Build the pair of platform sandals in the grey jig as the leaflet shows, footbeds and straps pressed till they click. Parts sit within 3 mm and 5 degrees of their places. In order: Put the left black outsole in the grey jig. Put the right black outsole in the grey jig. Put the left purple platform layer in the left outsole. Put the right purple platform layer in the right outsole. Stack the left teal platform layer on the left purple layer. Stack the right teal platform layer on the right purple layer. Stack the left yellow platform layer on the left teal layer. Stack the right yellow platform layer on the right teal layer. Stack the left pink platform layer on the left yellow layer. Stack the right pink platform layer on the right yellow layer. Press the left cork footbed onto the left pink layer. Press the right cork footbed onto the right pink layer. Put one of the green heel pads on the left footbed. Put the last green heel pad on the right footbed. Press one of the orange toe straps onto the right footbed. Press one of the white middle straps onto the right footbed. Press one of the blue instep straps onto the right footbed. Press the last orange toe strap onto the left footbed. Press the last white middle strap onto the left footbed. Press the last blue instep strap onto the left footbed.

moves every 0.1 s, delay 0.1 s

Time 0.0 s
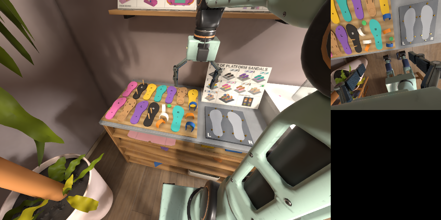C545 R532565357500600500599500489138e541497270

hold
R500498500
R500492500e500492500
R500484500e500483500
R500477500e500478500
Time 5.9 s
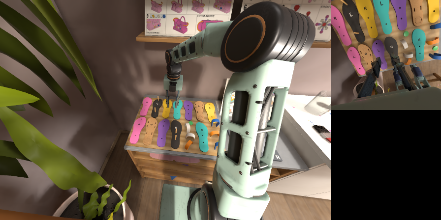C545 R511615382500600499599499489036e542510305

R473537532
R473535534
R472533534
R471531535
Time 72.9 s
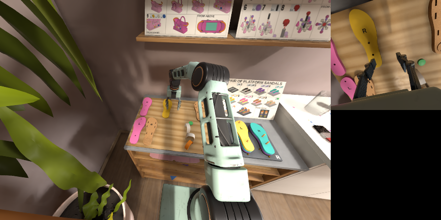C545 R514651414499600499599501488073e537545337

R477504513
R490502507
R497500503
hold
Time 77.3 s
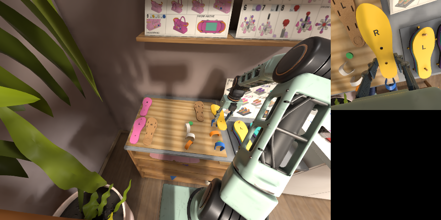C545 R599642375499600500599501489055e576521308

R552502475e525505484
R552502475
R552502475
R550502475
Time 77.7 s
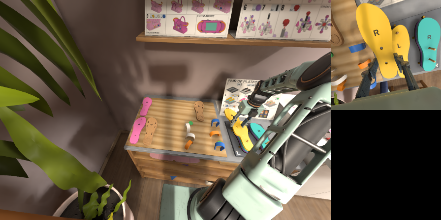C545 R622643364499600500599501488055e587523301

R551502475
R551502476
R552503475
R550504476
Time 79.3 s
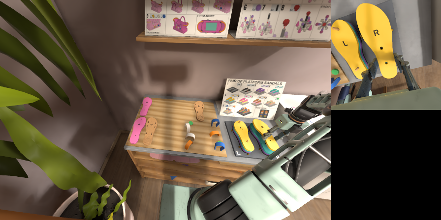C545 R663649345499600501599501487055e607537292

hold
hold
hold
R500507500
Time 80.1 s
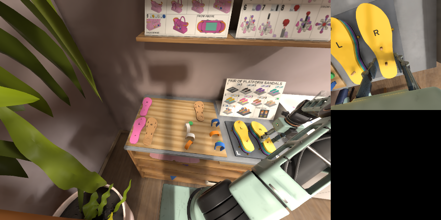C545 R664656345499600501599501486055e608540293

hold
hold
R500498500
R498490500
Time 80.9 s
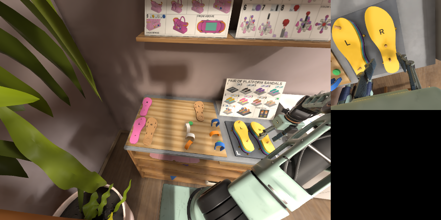C545 R658649345500600501599501486073e605535293

R449492505500500501500e477474496
R446498505
R445499505
R446500505
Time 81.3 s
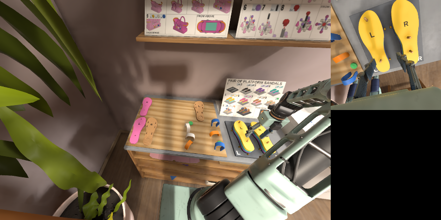C545 R636645347499600501599501486073e594523291

R445500506
R445501506
R445501505
R446502505
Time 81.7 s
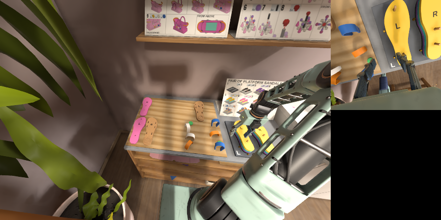C545 R612645349500600501599500486073e583515293

R446502505
R446502505
R446502505
R445502506
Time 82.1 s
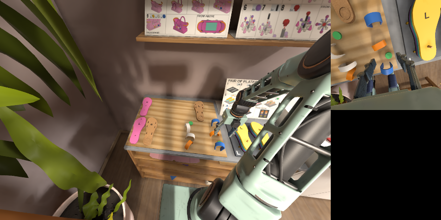C545 R588646351500600500599500486073e572511295

R445503506500499501500
R446502506
R445502505e481498506
R445502505e481499507
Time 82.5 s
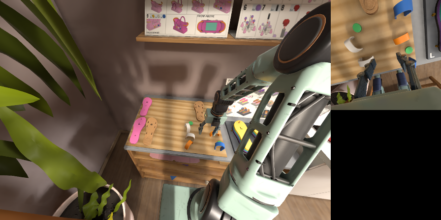C545 R565647353500600500599501487073e562509298

R445503505e479500509
R445502505e477501510
R445502505e477502510
R445502505e478503510
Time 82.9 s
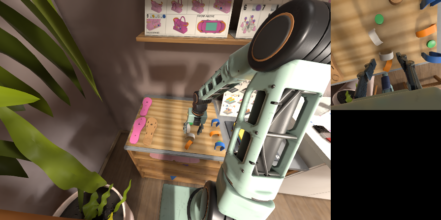C545 R541648355500600500599500487073e552509301

R445503505500499500500
R445504505
R445504505
R446503505
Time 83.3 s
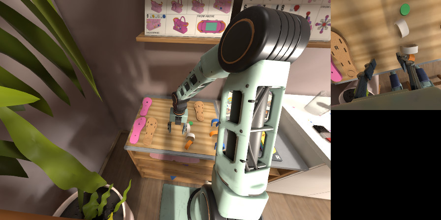C545 R517650357500600500599500488073e541510306

R446503505
R445504505
R445504505
R445503505
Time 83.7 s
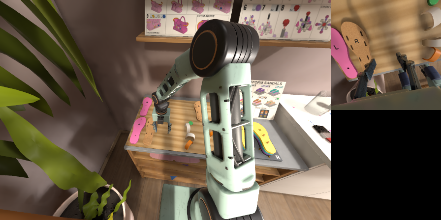C545 R494651359500600500599500488073e529515311

R445503505
R445504505500499501500
R447504505
R448503505e475518508
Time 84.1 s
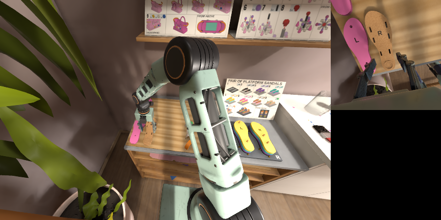C545 R470653361500600499599500489073e516521315

R451503504e476519507
R462502503e480515504
R475502502e487510502
R488500502
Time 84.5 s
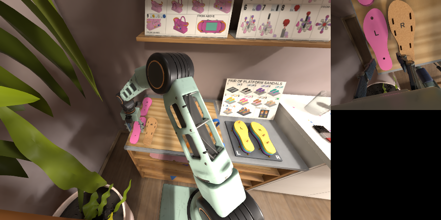C545 R452654362500600499599500489073e506529318

hold
hold
R501500500
hold
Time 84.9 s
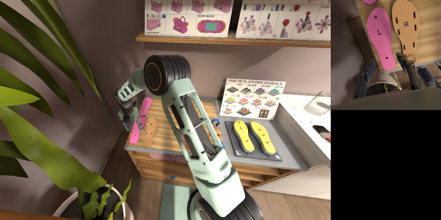C545 R449654362500600500599500489073e504530319

hold
R500508500
R499516501
R499522501
R499523501
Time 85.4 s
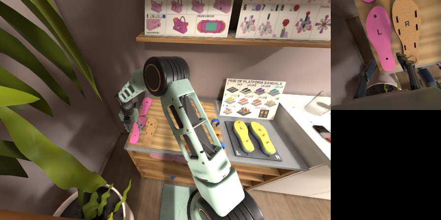C545 R449657362499600500599500489073e503532320

R500519500
R500514500
R500507500
hold
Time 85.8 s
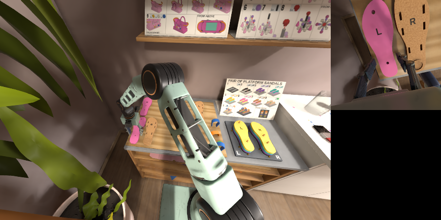C545 R449665363499600499599501489073e501537322

hold
R500500500500500500460
R500500500500500500460
R500500500500500500460
R500500500500500500460
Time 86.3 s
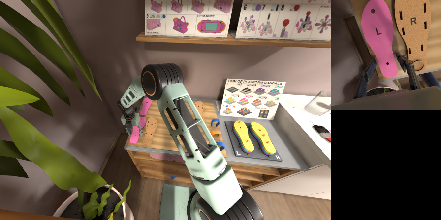C545 R449666363499600500599501489067e501537322

R500500500500500500460
R500500500500500500490
R500500500500500500490
R500500500500500500490
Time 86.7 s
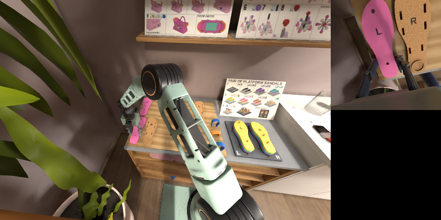C545 R449666363499600500599501489055e501537322

R500494500
R501484500
R508476499
R519475498
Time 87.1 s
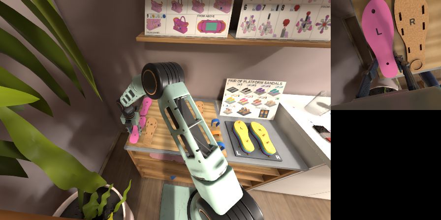C545 R449663363499600500599501489055e502535321

R533479497
R547486496
R555491496
R557492495
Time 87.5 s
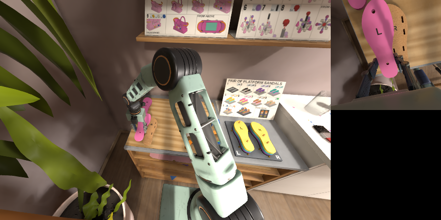C545 R463654361499600500599501489055e511525317

R556493495
R557493495e533484491
R557493495
R558492495
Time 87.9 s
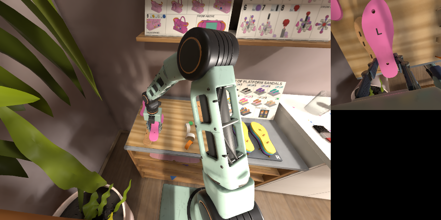C545 R487651360499600500599501489055e525517313

R557492495
R557493495
R557493496
R556493496
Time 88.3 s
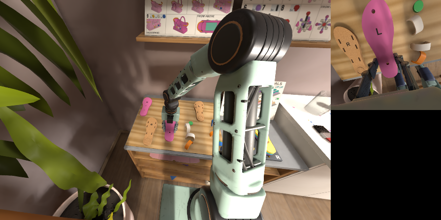C545 R512648358499600500599501489055e538511307

R556494495
R557495494
R557495495
R557495495
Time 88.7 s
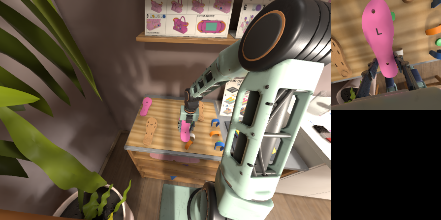C545 R537645356499600500599501489055e549508301

R557496495
R556496495
R557496495e524501491
R556496495
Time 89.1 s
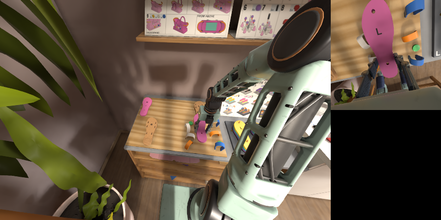C545 R561643354499600500599501489055e558507296

R557497495
R557499495
R557501495
R558501495
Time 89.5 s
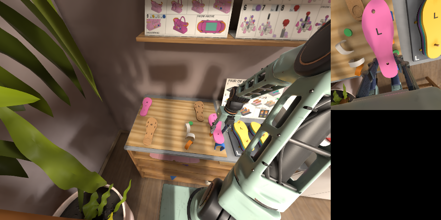C545 R586642352499600500599501489055e569509294

R556501495
R557502495
R556505495
R555506495
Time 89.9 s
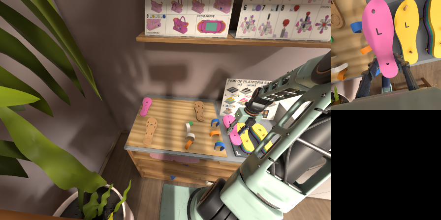C545 R611643350499600500599501489055e580514293

R546507496
R532507497
R518505498
R507502499
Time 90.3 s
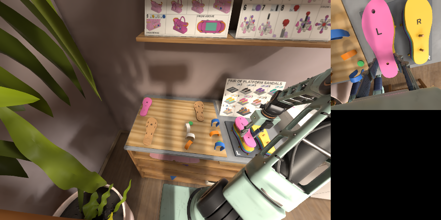C545 R630646348498600500599502489055e590521294

hold
hold
hold
R500505500500499500500
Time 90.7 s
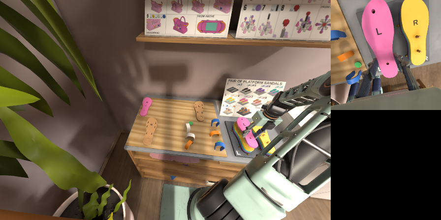C545 R632646348499600500599501489055e591521294

R499510499500498500500
R499511499
R500508500
R500505500
